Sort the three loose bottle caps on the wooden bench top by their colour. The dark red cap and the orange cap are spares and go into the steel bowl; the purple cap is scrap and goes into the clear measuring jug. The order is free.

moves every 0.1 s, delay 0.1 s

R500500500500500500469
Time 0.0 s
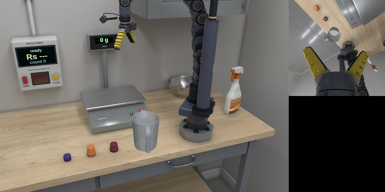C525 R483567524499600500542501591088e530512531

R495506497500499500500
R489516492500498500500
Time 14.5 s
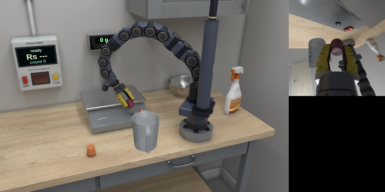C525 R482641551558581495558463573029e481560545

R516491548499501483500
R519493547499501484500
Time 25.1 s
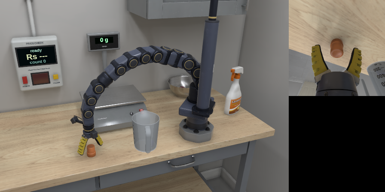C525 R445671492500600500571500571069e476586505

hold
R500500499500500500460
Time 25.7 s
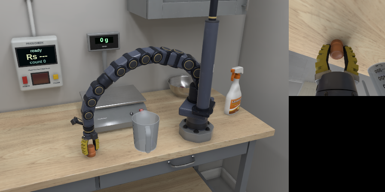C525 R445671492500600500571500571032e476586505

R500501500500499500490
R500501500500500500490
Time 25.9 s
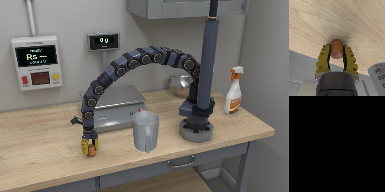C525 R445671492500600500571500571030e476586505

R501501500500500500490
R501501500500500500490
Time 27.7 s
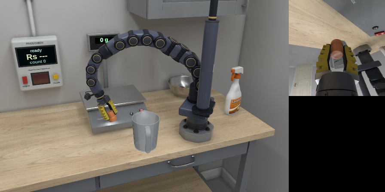C525 R464645526544590495561475575029e476566531

R525490547497499484500
R525491548497499485500
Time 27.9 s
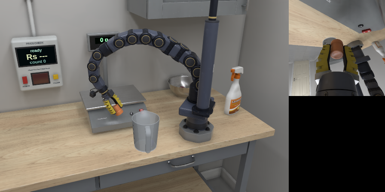C525 R471643540557582493556468576029e475567543

R525492547497499486500
R526492546498500487500
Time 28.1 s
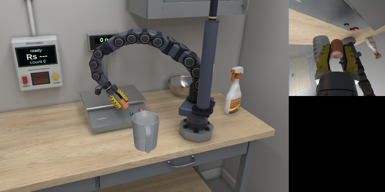C525 R477641550565575491552464577029e476568551

R527494546498500488500
R529495545497500488500
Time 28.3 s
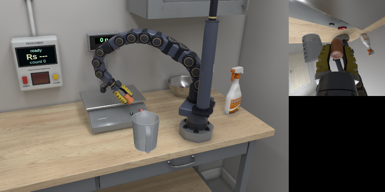C525 R483639561572568490549460578029e477569559

R530497544498501490500
R531499542498501492500
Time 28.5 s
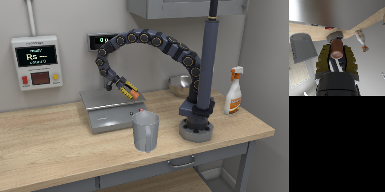C525 R490638571578562488545458579029e479571567

R532501541498501493500
R534502541499501495500
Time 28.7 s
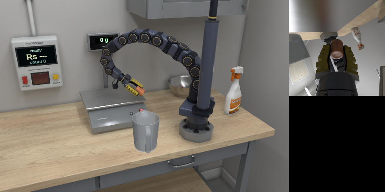C525 R495638578580558487544457579029e480571571

R535503540500501496500
R536504539500501497500
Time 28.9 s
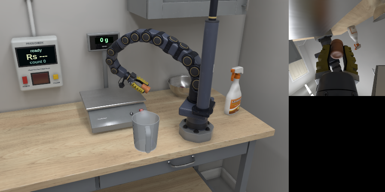C525 R504639589583554485543456579029e485573582

R537505538500502498500
R538505537500502500500
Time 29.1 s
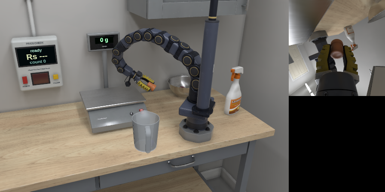C525 R511640596584552484543455578029e488574586

R538505537501502501500
R538504537501502502500
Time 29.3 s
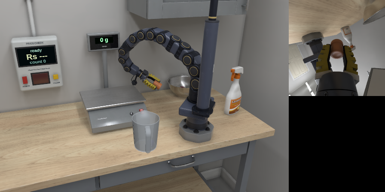C525 R519641604584552482544455578029e493574593

R538504536501502503500
R539503536501503504500
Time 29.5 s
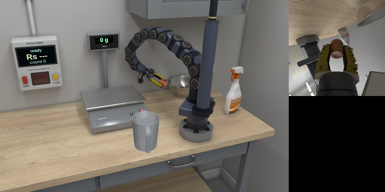C525 R530642615582554481547455576029e503575604

R539502535501504504500
R539503535502504505500
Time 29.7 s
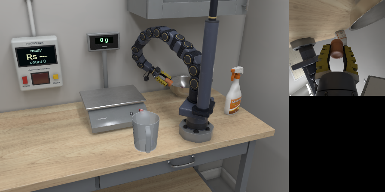C525 R537643621581556480549456575029e507575607

R538503535502504507500
R537503534502504509500
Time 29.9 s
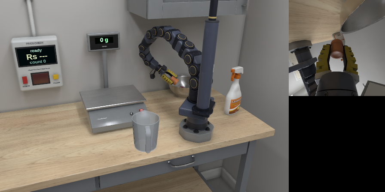C525 R545643629578559478553457573029e515575613

R532503528503504509500
R527504522503504508500
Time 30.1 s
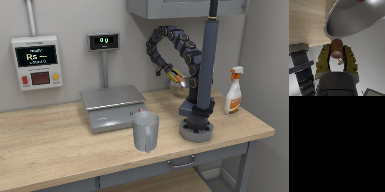C525 R554644636573564476559460570029e524574619

R517504515503503506500
R509503509502502504500
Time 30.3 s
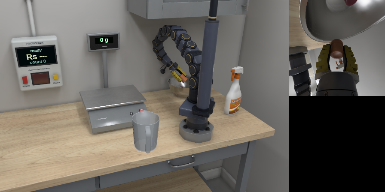C525 R561645642567570475564462567029e533574623

R504501504
R501500501
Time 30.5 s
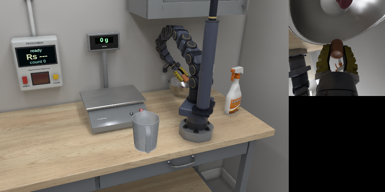C525 R562645644565572475566463566029e534574624

hold
hold
R503503503501501504500
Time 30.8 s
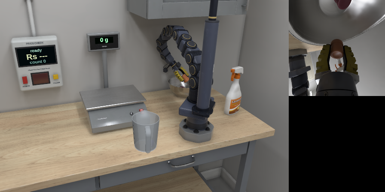C525 R563645644565572475566463566029e535574624

R507507506503503508500
R507511505504505511500
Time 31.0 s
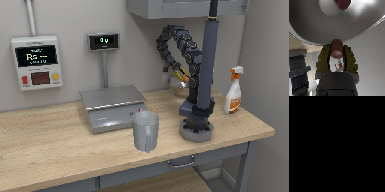C525 R563646644563574475567464565029e536574624

R505515504505505513500
R503519503505505514500
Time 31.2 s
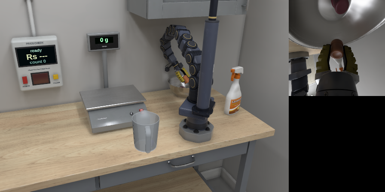C525 R565648646556579475572468561029e540573625

R502521501505506514500
R501521501505506514500
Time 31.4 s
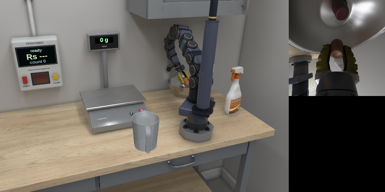C525 R566654647544587477579475556029e548574626

R501521502505506515500
R502519502505507515500
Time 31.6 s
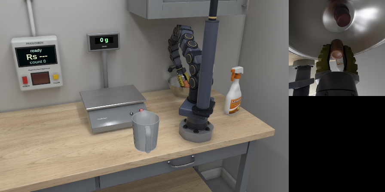C525 R566657647536591478583480553029e550575626

R502517502505506514500
R502514502504505513500
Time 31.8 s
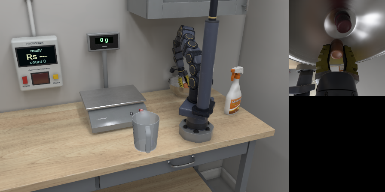C525 R567662648524595480587488547029e556577627

R502511503504505512500
R502508502503504510500
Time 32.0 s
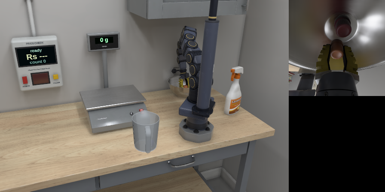C525 R567665648514597482590495544029e561578626

R502506502502503508500
R501504501502502505500
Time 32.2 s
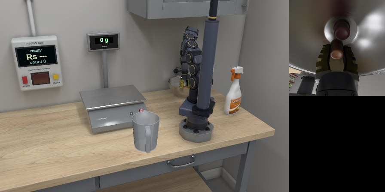C525 R568667649504599485592503540029e567580626

R500502501501501503524
hold
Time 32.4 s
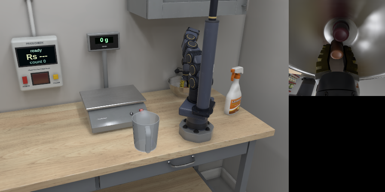C525 R568668649501599486592505539029e567580626

hold
hold
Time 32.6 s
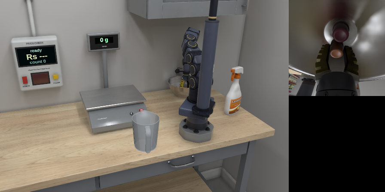C525 R568668649499599486592506539049e568581626

hold
hold
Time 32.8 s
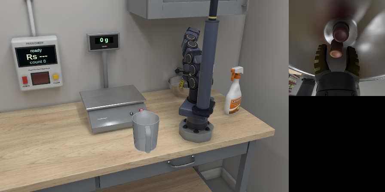C525 R568668649500599486592506539049e568581626

R501490501499500499500
R502478502497500498500
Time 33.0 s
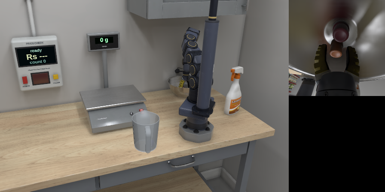C525 R568668649500599486592506539049e568581626

R505468505494498497500
R509464506491497496500
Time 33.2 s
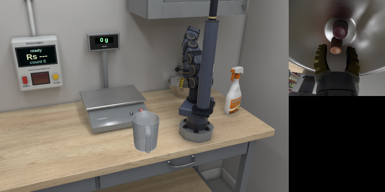C525 R569661649501598482592506539049e567575626

R512463506490496495500
R513464506490496495539
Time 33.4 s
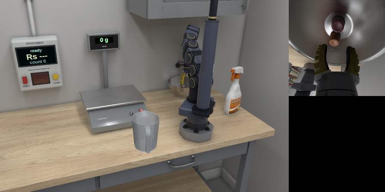C525 R570655651504597478591506541049e566574626

R512470505491496496500
R511476505493497497500
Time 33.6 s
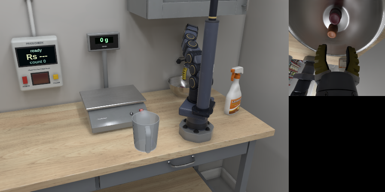C525 R573647652508595471590505543050e565571627

R508483503496498498500
R505489502497498498500
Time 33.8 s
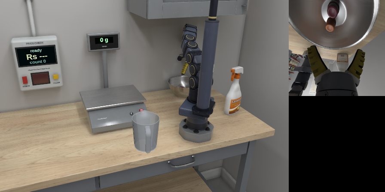C525 R576640653512593466589506545087e564570629

R503495501
hold
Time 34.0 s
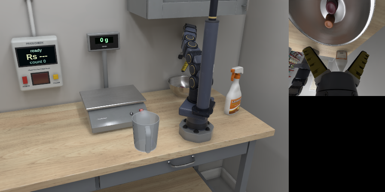C525 R577638654513592464589505546088e563570630

hold
hold
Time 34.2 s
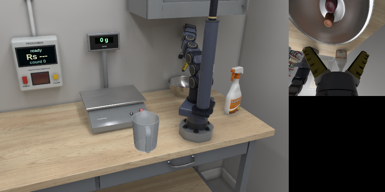C525 R577638653513592464589505546088e563570629

hold
hold
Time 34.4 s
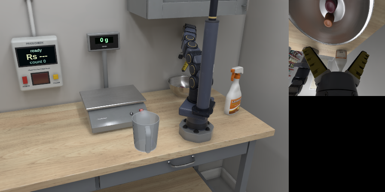C525 R577638653513592464589505546088e563570629

hold
hold
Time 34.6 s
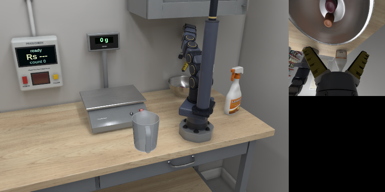C525 R577638653513592464589505546088e563570630

hold
hold
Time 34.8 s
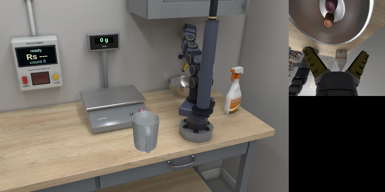C525 R577638653513592464589505546088e563570630

done
